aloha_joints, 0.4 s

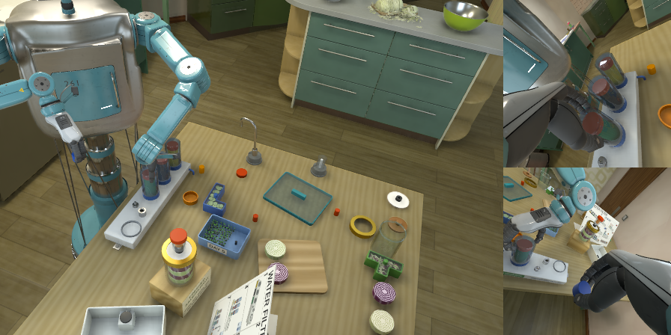R joints 84 37 -84 136 49 -90 81, 376 -78 279, 0 0 -100, 96 28 0, 22, tips 15 25 124, 21 63 125, 4 63 125. L joints 89 18 -113 75 123 -89 -131, 390 128 152, 0 0 -100, 100 -2 0, 57, tips 12 -9 124, 21 -82 125, 3 -81 125. Torso joints 437. Base. Camera 1391 -49 1146, -63 36 -69, 42 90 9
[1.558, 0.312, -1.975, 1.302, 2.151, -1.556, -2.293, 0.59, 0.012, -0.009, 0.124, 0.021, -0.082, 0.125, 0.003, -0.081, 0.125, 1.463, 0.648, -1.471, 2.375, 0.853, -1.566, 1.409, 0.23, 0.015, 0.025, 0.124, 0.021, 0.063, 0.125, 0.004, 0.063, 0.125, 0.437, 0.000, 0.000, 0.000]

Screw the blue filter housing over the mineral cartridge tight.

[1.548, 0.535, -1.945, 1.474, 2.242, -1.212, -1.778, 0.69, 0.015, -0.005, 0.124, 0.021, -0.087, 0.125, 0.004, -0.086, 0.125, 1.462, 0.650, -1.472, 2.376, 0.851, -1.565, 1.409, 0.08, 0.016, 0.040, 0.120, 0.020, 0.052, 0.122, 0.005, 0.058, 0.124, 0.438, 0.000, 0.000, 0.000]
